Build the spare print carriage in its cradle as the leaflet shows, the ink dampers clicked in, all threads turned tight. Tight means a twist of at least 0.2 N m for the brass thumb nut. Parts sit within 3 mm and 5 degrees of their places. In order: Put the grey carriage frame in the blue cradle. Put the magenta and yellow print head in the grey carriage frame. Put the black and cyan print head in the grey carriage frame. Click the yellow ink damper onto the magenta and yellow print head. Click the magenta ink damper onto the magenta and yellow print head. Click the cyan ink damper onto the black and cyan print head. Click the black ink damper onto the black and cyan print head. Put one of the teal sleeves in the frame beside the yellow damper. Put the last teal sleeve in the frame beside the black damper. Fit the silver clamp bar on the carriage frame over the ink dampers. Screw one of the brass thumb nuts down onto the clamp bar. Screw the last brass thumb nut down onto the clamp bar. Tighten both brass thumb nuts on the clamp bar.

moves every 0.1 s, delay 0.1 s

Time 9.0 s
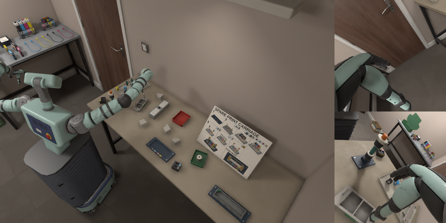C547 R438788566499600499410499543081t513491603i518588604m503589605e428745495 L216765578500600500452500412081t513510603i518411604m503410605e178768510

R505553499
R501549498
R499539498
R499528499
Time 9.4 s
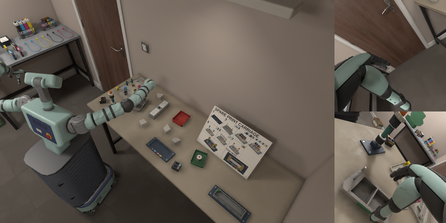C547 R440810566500600500410500543081t513491603i518588604m503589605e429756495 L216765578500600500452500412081t513510603i518411604m503410605e178768509

R499514499
hold
hold
R500498499
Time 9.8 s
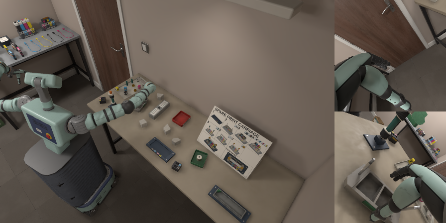C547 R440814566500600500410500543081t513491603i518588604m503589605e430758495 L216765578500600500452500412081t513510603i518411604m503410605e178768509

hold
hold
hold
hold
R499498498
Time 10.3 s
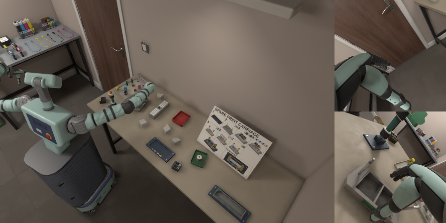C547 R440814566500600500410500543081t513491603i518588604m503589605e429758495 L216765578500600500452500412081t513510603i518411604m503410605e178768509

R499497497
hold
hold
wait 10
R498500500
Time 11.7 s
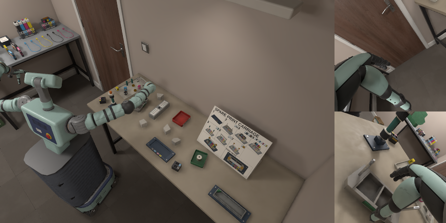C547 R440814565500600500410500543081t513491603i518588604m503589605e430757495 L216765578500600500452500412081t513510603i518411604m503410605e178768509

R497502502
R498509501
R499516499
R500517499
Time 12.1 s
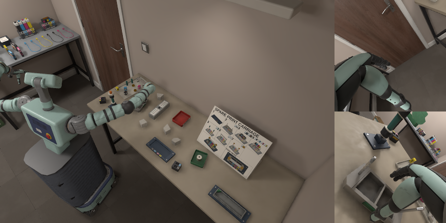C547 R439818566500600500410500543081t513491603i518588604m503589605e429760496 L216765578500600500452500412081t513510603i518411604m503410605e178768509

R500514499
R500507499500500500500
hold
hold
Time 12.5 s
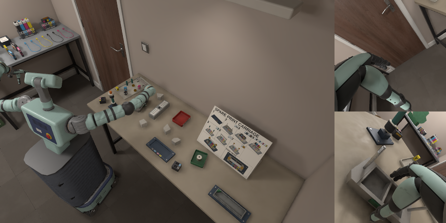C547 R439822566500600500410500543081t513491603i518588604m503589605e429762497 L216765578500600500452500412081t513510603i518411604m503410605e178768509

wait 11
Rt500506501i500496501m500498500
Rt500509501i500492501m500495500
Rt500508501i500492501m500495500
Rt500506500i500494500m500495500
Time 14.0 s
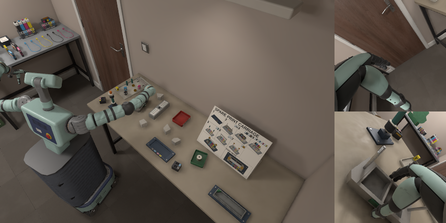C547 R439822566500600500410500543072t513498604i518581605m503585605e429762497 L216765578500600500452500412081t513510603i518411604m503410605e178768509

Rt500505500i500495500m500495500
Rt500503500i500495500m500495500
Rt500499500i500500501m500495500
Ri500501500m500495500
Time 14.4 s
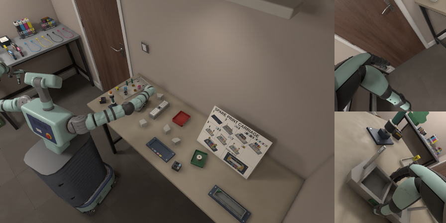C547 R439822566500600500410500543066t513500604i518578606m504578605e429762497 L216765578500600500452500412081t513510603i518411604m503410605e178768509

Rm500495500
Rt500505501m500499500
Rt500517501i500493501m500497500
Rt501527499i499486501m500493500
R499498499t501529497i499483500m500489499
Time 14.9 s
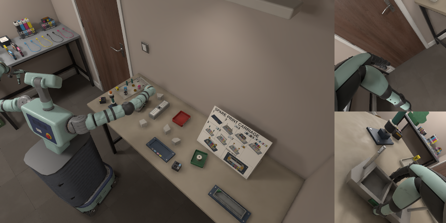C547 R439822566500600500410500543063t513502605i518578606m503578605e429762497 L216765578500600500452500412081t513510603i518411604m503410605e178768509

R499487499
R500474498i500482500m500488499
R503465491500497500500
R506461482500492500500
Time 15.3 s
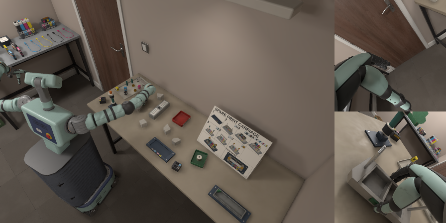C547 R439815566500600500409500542061t513504605i518577606m503578605e430757494 L216765578500600500452500412081t513510603i518411604m503410605e178768509

R512472467500485500500
R518487453500479500500
R522495447500477500500
R522498446499476501500
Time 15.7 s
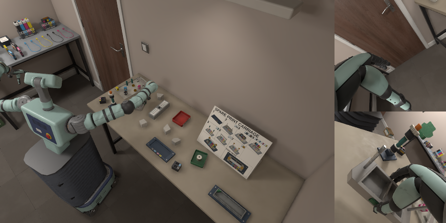C547 R446806550501600500402500518061t513503605i518577606m503577605e432751486 L216765578500600500452500412081t513510603i518411604m503410605e178768509

R521498445499475501500
R521498445499475500500
R521498446499476500500
R521498446499476500500
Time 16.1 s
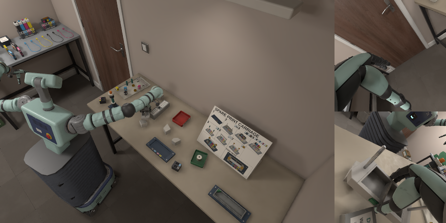C547 R456806526500600500402500481061t513503605i518577606m503577605e434748477 L216765578500600500452500412081t513510603i518411604m503410605e178768509

R521499445500476500500
R521499446500476500500
R522498445499475500500
R522498445499476499500
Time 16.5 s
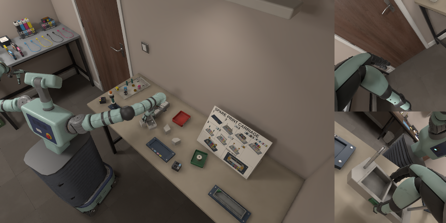C547 R465806503500600501415500448061t513503605i518577606m503577605e435743467 L216765578500600500452500412081t513510603i518411604m503410605e178768509

R521498446499481499500
R521498446499487500500
R522500445
R522502446499498500500
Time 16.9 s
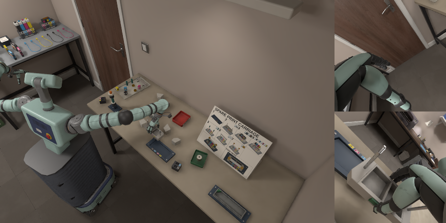C547 R475806479500600500430500428061t513503605i518577606m503577605e434742456 L216765578500600500452500412081t513510603i518411604m503410605e178768510

R519509451
R516517457
R511520470
R505520485
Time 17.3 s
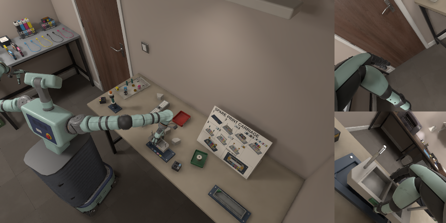C547 R483812459499600500431499428061t513503605i518577606m503577605e435746452 L216765578500600500452500412081t513510603i518411604m503410605e178768510

R501512494500500499500
R500503498
hold
hold
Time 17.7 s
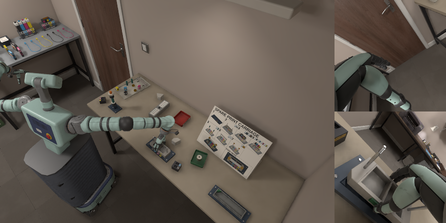C547 R484818457500600500431500428061t513503605i518577606m503577605e435748453 L217765578500600500452500412081t513510603i518411604m503410605e178768510

hold
hold
R499497501
R498497501
hold
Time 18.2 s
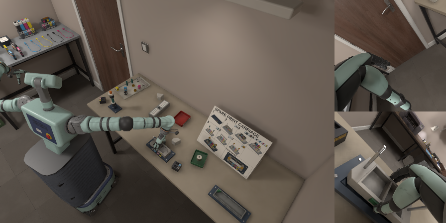C547 R484817457500600500431500428061t513503605i518577606m503577605e435748453 L217765578500600500452500412081t513510603i518411604m503410605e178768510

hold
hold
R499499500500499500500
R499501501t500527497i499483500m501489499
R499502501499499500500
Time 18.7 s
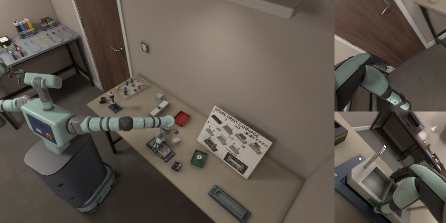C547 R484818457500600500431500427061t513503605i518577606m503577605e435748453 L216765578500600500452500412081t513510603i518411604m503410605e178768510

R499502500
R499502499
R498501499
R498502499
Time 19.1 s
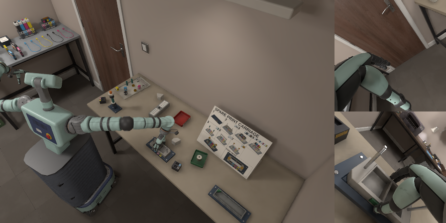C547 R484820458500600499432499427061t512503605i517577606m504577605e435749454 L217765578500600500452500412081t513510603i518411604m503410605e178768510

R499502499
hold
hold
Rt500515500i500491501m500494500
Rt500501500i500499500m500499500
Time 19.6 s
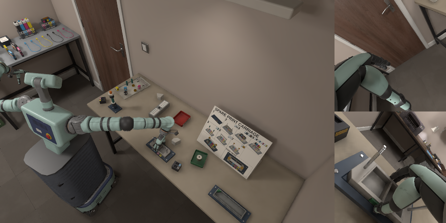C547 R484821458500600499432499427066t513501605i517579606m504579606e436750454 L216765578500600500452500412081t513510603i518411604m503410605e178768510

Rt500499500i500501500m500501500
Rt500499500i500501500m500502500
Rt500499500i500502500m500502500
Rt500498500i500502500m500503500
Rt500494500i500506500m500505500
Rt500494500
Ri500502500
hold
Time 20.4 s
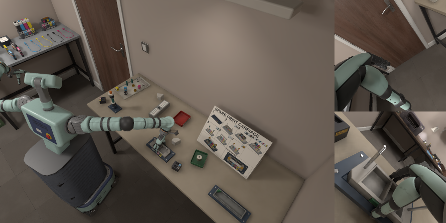C547 R484821458500600499432499427078t513494605i518585606m503584606e436750454 L216765578500600500452500412081t513510603i518411604m503410605e178768510

hold
R499498500
R499491500i500501500m500501500
R498479501
R493470509t500499500
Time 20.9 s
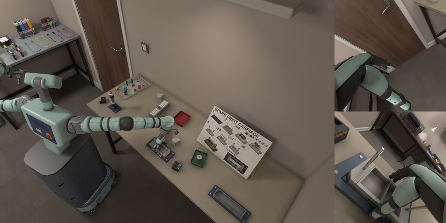C547 R484817458500600499432499427078t513494605i518585605m503585606e435748453 L217765578500600500452500412081t513510603i518411604m503410605e178768510

R484468524
R476468536
R473468542
R470471543500498500500
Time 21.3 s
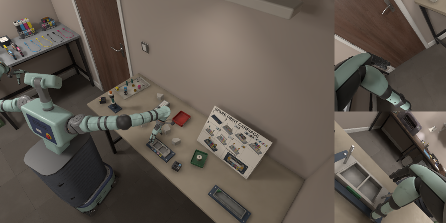C547 R475803472501600499432500427079t513493604i518585606m503585606e433740451 L216765578500600500452500412081t513510603i518411604m503410605e178768510

R466475542500494501500
R461479540501487501500
R456483538501480501500
R453486535500476501500
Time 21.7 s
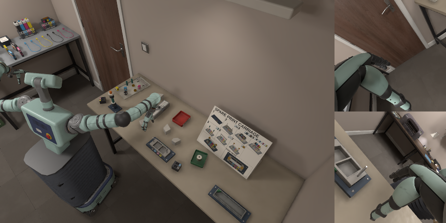C547 R459794490501600499447500415079t513493604i518585606m503585606e432735452 L216765578500600500452500412081t513510603i518411604m503410605e178768510

R451489534500474501500
R449492533500474501500
R448494531500474501500
R448496529500474501500
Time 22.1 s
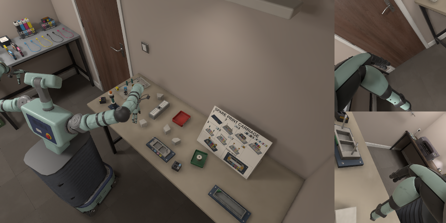C547 R437790505502600499485500401079t513493604i518585606m503585606e431731459 L216765578500600500452500412081t513510603i518411604m503410605e178768510

R447497528500474502500
R447498528500474502500
R446499527501474502500
R446500526501475502500
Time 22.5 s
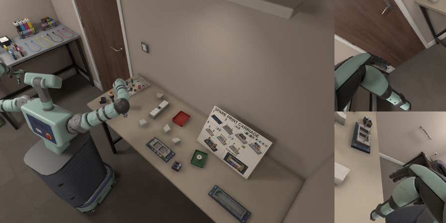C547 R414790518502600500524500403079t513493604i518585606m503585606e429728475 L216765578500600500452500412081t513510603i518411604m503410605e178768510

R446500526500474501500
R446501527500474501500
R446502528500474502500
R447502528500474502500
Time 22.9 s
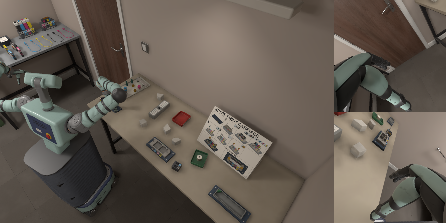C547 R390790530501600500560499420079t513493604i518585606m503585606e420726497 L216765578500600500452500412081t513510603i518411604m503410605e178768510

R448503529500474501500
R450505530500474501500e462502544
R451506533500473502500
R454508536500474502500
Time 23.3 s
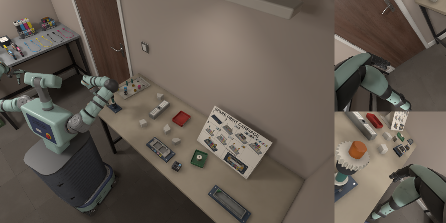C547 R368793545501600500586499450079t513493604i518585606m503585606e402726516 L216765578500600500452500412081t513510603i518411604m503410605e178768509

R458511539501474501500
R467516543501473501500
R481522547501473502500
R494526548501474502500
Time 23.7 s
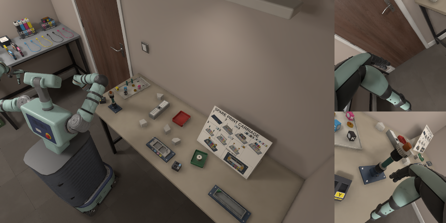C547 R354800564500600500599500487079t513493604i518585606m503585606e386729527 L216765578500600500452500412081t513510603i518411604m503410605e178768509

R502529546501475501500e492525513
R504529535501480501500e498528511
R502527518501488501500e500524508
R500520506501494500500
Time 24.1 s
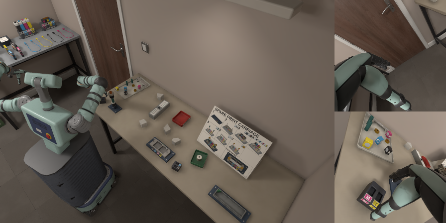C547 R355812580500600499599500515079t513493604i518585606m503585606e384738532 L216765579500600500452500412081t513510603i518411604m503410605e178768509

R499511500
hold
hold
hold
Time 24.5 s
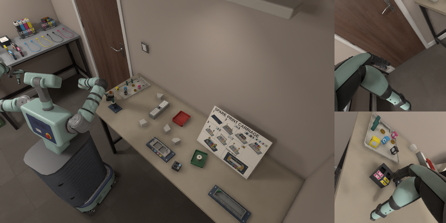C547 R355815580500600500598500517079t513493604i518585606m503585606e383740532 L216765578500600500452500412081t513510603i518411604m503410605e178768509

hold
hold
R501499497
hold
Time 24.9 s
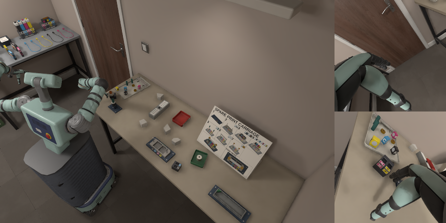C547 R355815580500600500598500517079t513493604i518585606m503585606e384740532 L216765578500600500452500412081t513510603i518411604m503410605e178768509

hold
R501499499
hold
R501497499
R500488498
R500477498
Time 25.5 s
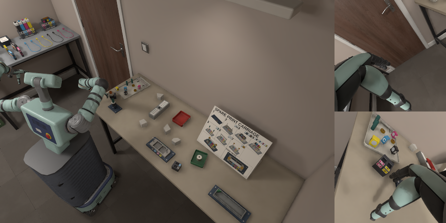C547 R355815580500600500598500517079t513493604i518585606m503585606e384739532 L216765578500600500452500412081t513510603i518411604m503410605e178768509

R501467499
R500460499
R500461499
R500467498
